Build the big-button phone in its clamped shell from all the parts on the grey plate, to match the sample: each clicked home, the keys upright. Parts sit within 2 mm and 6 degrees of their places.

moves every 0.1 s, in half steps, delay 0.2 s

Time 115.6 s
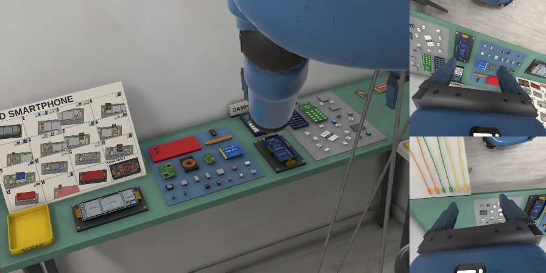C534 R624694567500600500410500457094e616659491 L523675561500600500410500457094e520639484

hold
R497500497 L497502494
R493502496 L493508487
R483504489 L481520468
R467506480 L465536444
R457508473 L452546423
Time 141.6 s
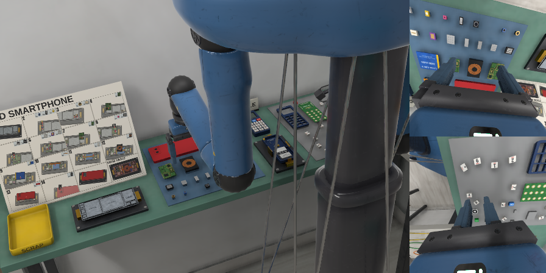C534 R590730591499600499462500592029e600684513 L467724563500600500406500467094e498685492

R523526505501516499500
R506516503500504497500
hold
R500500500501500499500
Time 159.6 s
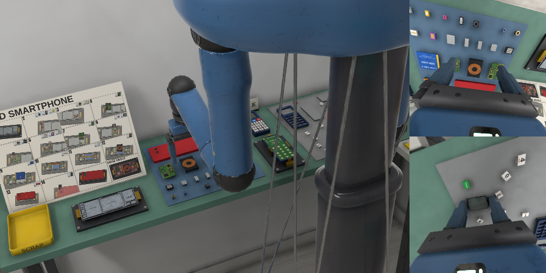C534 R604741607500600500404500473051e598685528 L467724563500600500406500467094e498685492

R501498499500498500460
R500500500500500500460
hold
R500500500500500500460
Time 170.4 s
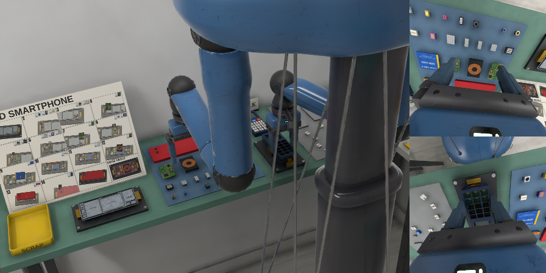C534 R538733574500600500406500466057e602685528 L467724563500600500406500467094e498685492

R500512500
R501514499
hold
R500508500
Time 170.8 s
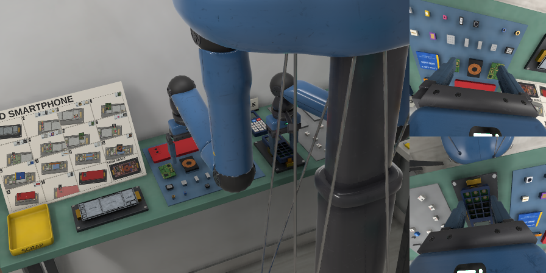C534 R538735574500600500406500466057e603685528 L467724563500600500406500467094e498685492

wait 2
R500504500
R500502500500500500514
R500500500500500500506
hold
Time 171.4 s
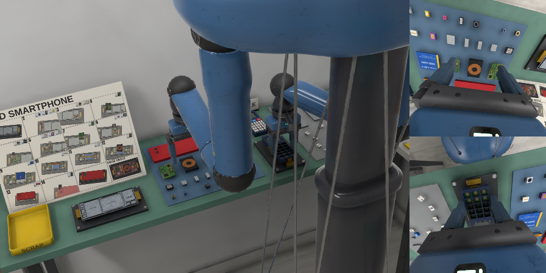C534 R538735574500600500406500466057e603685528 L467725563500600500406500467094e498685492

hold
hold
hold
hold
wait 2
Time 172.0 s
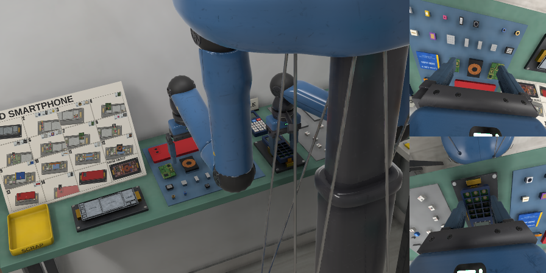C534 R538735574500600500406500466059e603685528 L467724563500600500406500467094e498685492

hold
R501488499
R500476500
R502474504
R503476511500502500461
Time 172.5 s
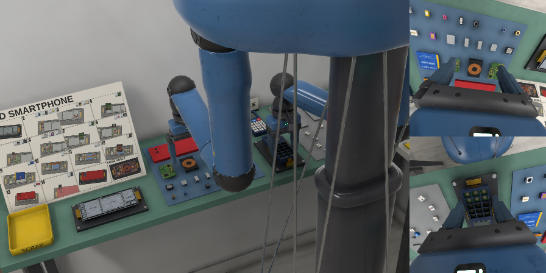C534 R538734574500600500406500466063e603685528 L467724563500600500406500467094e498685492

R511482535
R517488563501504501500
R523496589503506500500
R529500603504506498500
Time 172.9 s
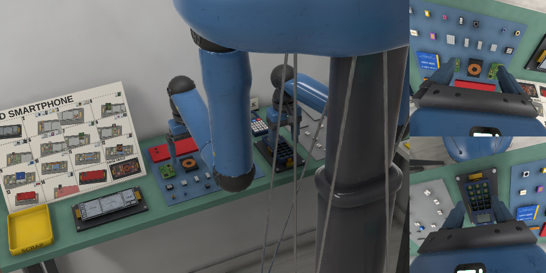C534 R539729578500600500406500467063e601685529 L467724563500600500406500467094e498685492

R529500608503508500500
R529498608504508501500
R531498610506506500500
R531500610504506498500
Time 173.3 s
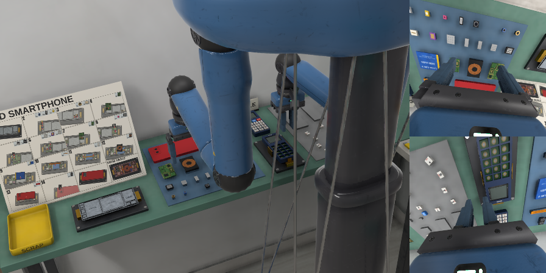C534 R545729599499600501404500472024e594685537 L467724563500600500406500467094e498685492

R529500608503508500500
R528500610504508501500
R530504611506506500500
R529508608506506500500
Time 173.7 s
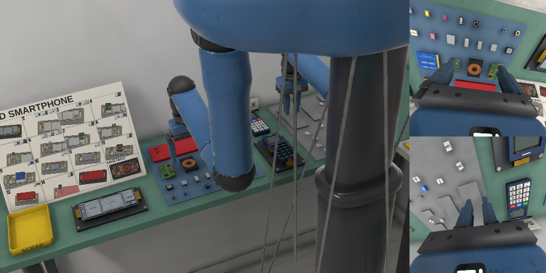C534 R552729623499600503403500477024e588683551 L467724563500600500406500467094e498685492

R525518593503506500500
R520528574503506500500
R512528545
R505524518
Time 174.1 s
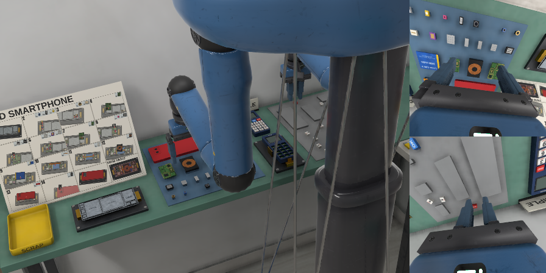C534 R558731646499600505402500482024e585677568 L467724563500600500406500467094e498685492

R500514506
hold
hold
hold
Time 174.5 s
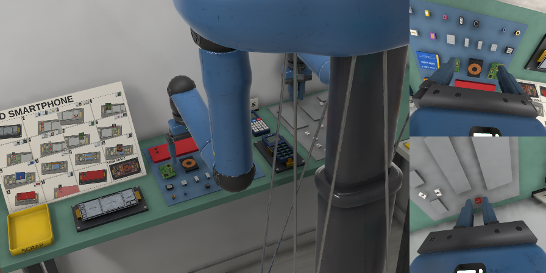C534 R560736652499600506401500483024e585674573 L467724563500600500406500467094e498685492

hold
R500510500500504500500
R500520497500506500500
R500520497
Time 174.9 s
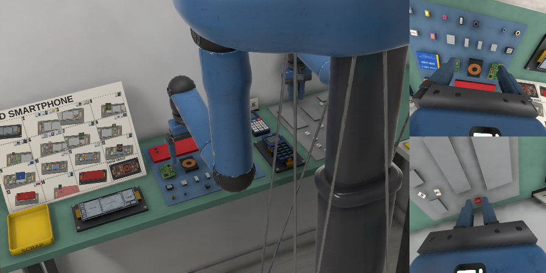C534 R559737652499600507401500484024e585674573 L467724563500600500406500467094e498685492

R500514500
hold
R500502500
R501500499500500500486
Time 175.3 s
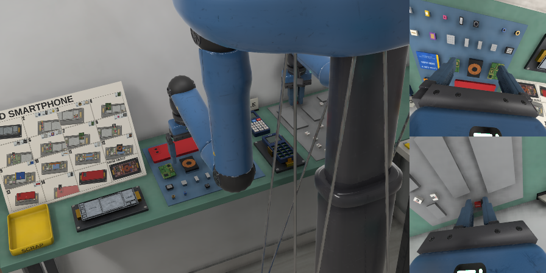C534 R559740652499600506401500486024e585674573 L467724563500600500406500467094e498685492

R501500499
hold
hold
hold
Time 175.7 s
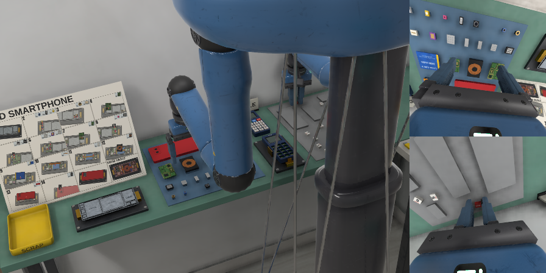C534 R560741652499600506401500486015e585674573 L467724563500600500406500467094e498685492

hold
R500500500500500500495
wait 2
R500478500
R499458499500498500500
R496452490500486500500
R494454478500470500500
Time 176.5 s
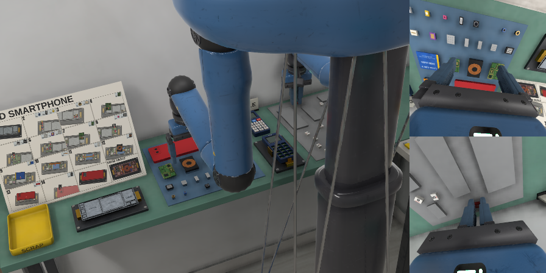C534 R560739652499600506401500486013e585674572 L467724563500600500406500467094e498685492

R489468459500446500500
R483484442500422500500
R479494435500410500500
R480498434500406500500
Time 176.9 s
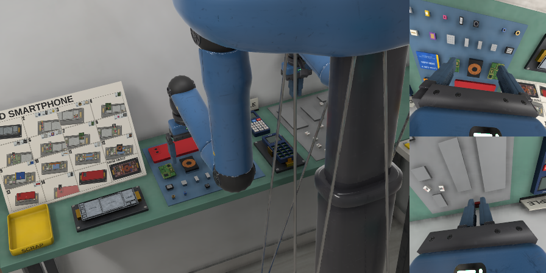C534 R558729647497600507407500463014e586677568 L467724563500600500406500467094e498685492

R479500433499404499500
R480500431499404499500
R480500431499404501500
R480500431499404501500
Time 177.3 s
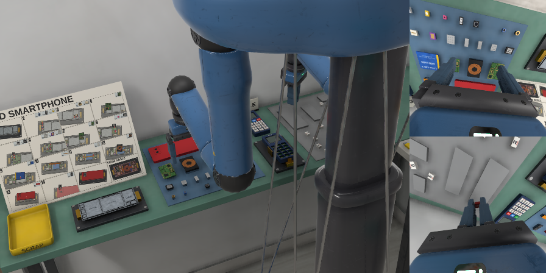C534 R554729633494600504454500411014e587681557 L467724563500600500406500467094e498685492

R479500433500404500500
R479500433500402500500
R479500433500402500500
R481500433500404500500
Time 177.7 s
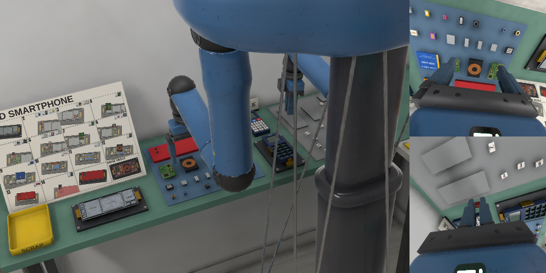C534 R549729617493600499526500404014e589683548 L467724563500600500406500467094e498685492

R481500433499404499500
R480500431497404500500
R479502433499404501500
R479502435499406501500
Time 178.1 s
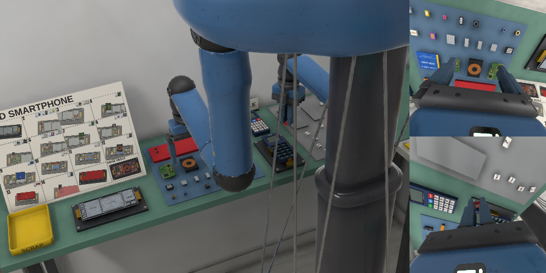C534 R545729602497600495585500447014e591685541 L467724563500600500406500467094e498685492

R483506442500418500500
R486510454500434500500
R492510470499460501500
R497508489499482501500
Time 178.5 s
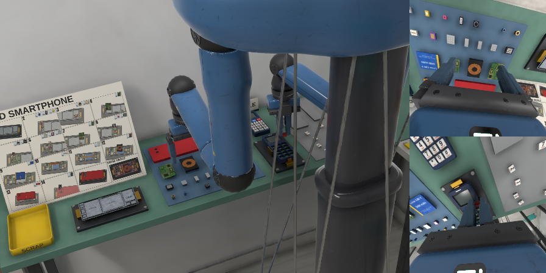C534 R540729588501600494599500514014e594685535 L467724563500600500406500467094e498685492

hold
R500502500
hold
hold
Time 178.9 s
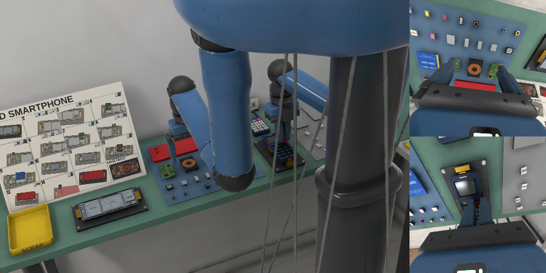C534 R539731584502600493594500534013e595685534 L467724563500600500406500467094e498685492

hold
R500504500
R500508500
R500510500
R500510500
R500510500
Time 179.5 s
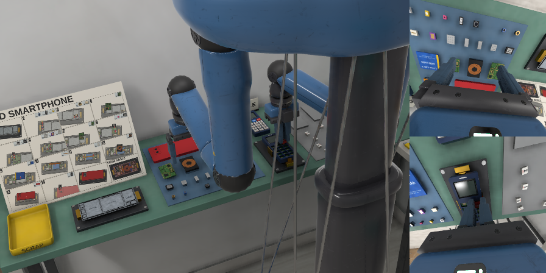C534 R539732584502600493594500533013e595685534 L467724563500600500406500467094e498685492

R501510499
R501508499
hold
hold
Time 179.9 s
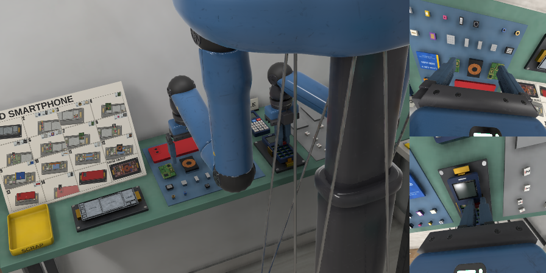C534 R539734584502600494594500533013e596685534 L467724563500600500406500467094e498685492

R501504499
R501502499499500499515
R501500499499500499506
hold
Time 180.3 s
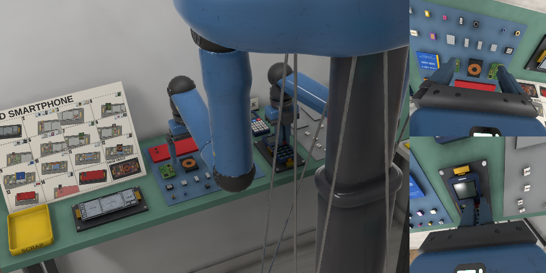C534 R539734584502600494594500533013e596685534 L467725563500600500406500467094e498685492

hold
hold
hold
hold
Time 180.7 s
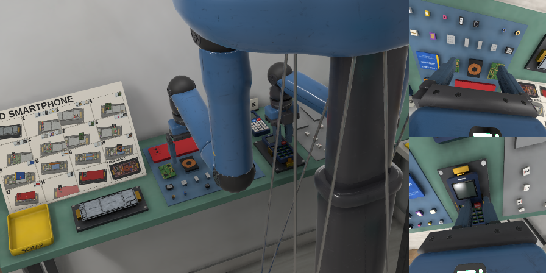C534 R539734584503600494594500533028e596685534 L467724563500600500406500467094e498685492

hold
R500500500
R500494500504500501500
R503488500507500504500
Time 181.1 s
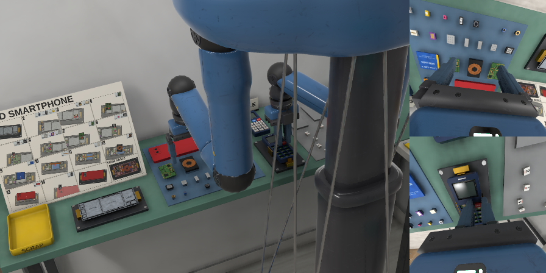C534 R539734584503600493594500533020e596685534 L467724563500600500406500467094e498685492

R514490500509500503500
R526498502509500503500
R520508502
R507514501
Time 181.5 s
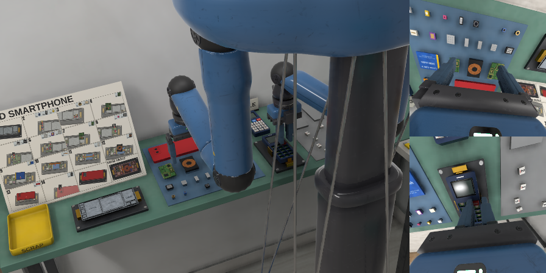C534 R541732584501600499594500533019e598685531 L467724563500600500406500467094e498685492

R500512500
hold
hold
R500498500
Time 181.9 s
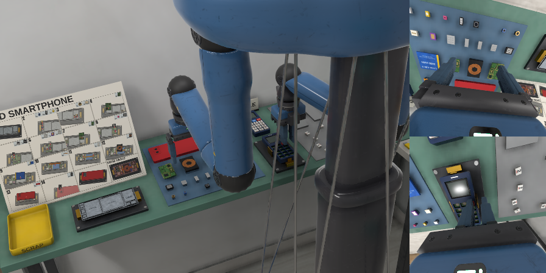C534 R543733584500600500594500533019e600685529 L467724563500600500406500467094e498685492

R501488501500502500500
R516478504500512500500
R538476506501526499504
R571482512501546499500
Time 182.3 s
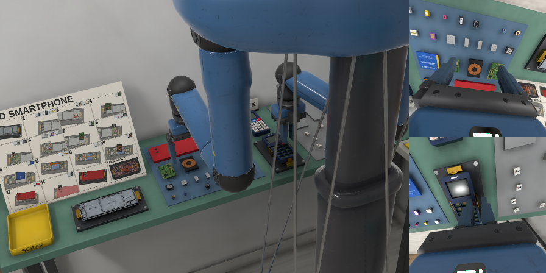C534 R544732585499600500595501531019e600685529 L467725563500600500406500467094e498685492

R598490516500564500500
R614496520500576500500
R619500523499580499500
R621502521499582499500
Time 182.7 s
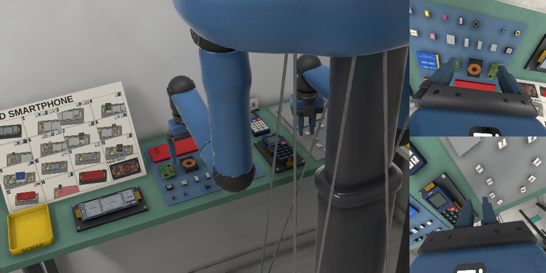C534 R561728588499600500600501492023e604685523 L467724563500600500406500467094e498685492

R621502521500582497500
R622504523500582497500
R619508523500580497500
R607520519501570496500
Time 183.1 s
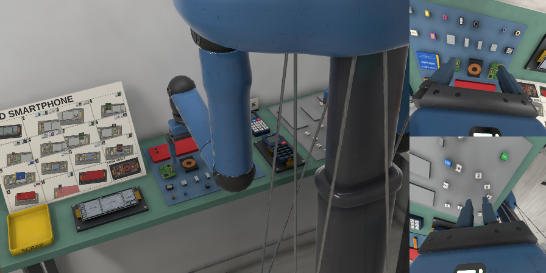C534 R587729593499600499576500435023e602684516 L467724563500600500406500467094e498685492

R585530515501556496500
R553530511501534499500
R524524507501516499500
R507514501
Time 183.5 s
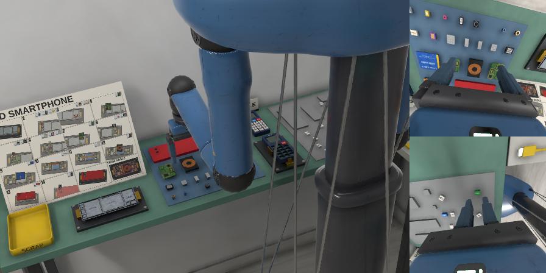C534 R608734596499600500537500407023e596684518 L467724563500600500406500467094e498685492

hold
hold
hold
hold
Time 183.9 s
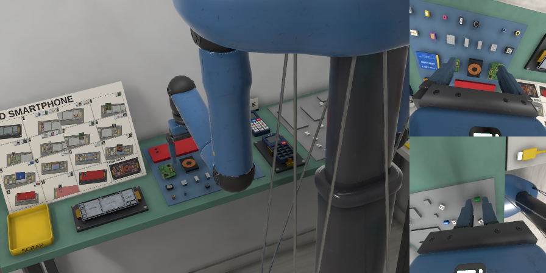C534 R610736597500600500534500406023e596684518 L467724563500600500406500467094e498685492

R500510500500498500500
R500520500500496500500
R500520500
R500514500
hold
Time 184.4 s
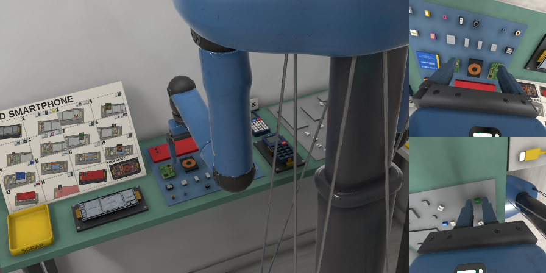C534 R610738597500600500535500406023e596684518 L467724563500600500406500467094e498685492

R500502500
R500500500500500500486
hold
hold
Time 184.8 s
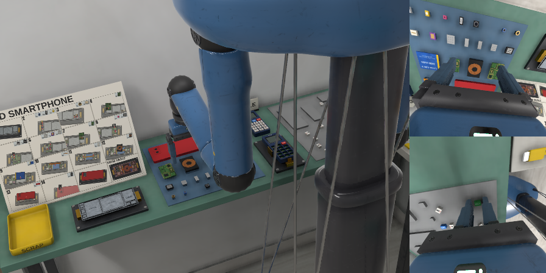C534 R610740597500600500535500406023e596684518 L467724563500600500406500467094e498685492

R500500500
hold
hold
hold
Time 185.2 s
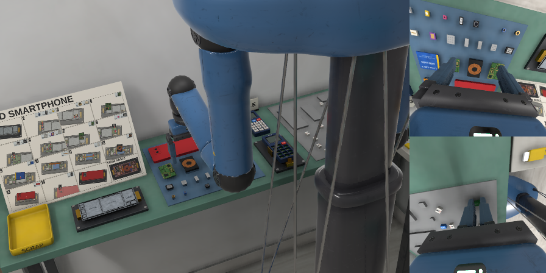C534 R610740597500600500535500406013e596684518 L467724563500600500406500467094e498685492

R500500500500500500495
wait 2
R500480500
R497458500500498500500
R483452498500490500500
R463456492500480500500
R432468485500462500500
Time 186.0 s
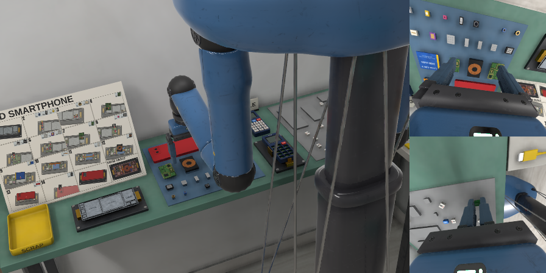C534 R609734597500600501537500407013e596684518 L467724563500600500406500467094e498685492

R403482480499446501500
R389492477499438501500
R382498476499434501500
R381500475499432501500
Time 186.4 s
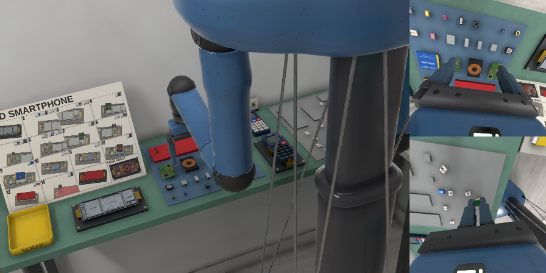C534 R592728593501600500565500424013e599684515 L467724563500600500406500467094e498685492

R382502476500432503500
R381502477500434503500
R381500477499434501500
R379500476497432503500
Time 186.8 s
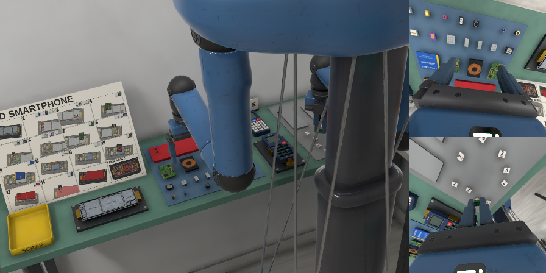C534 R566729588501600501594499466013e605684518 L467724563500600500406500467094e498685492

R382502476497434503500
R398506480499442501500
R416508484500454503500
R449508490500472503500
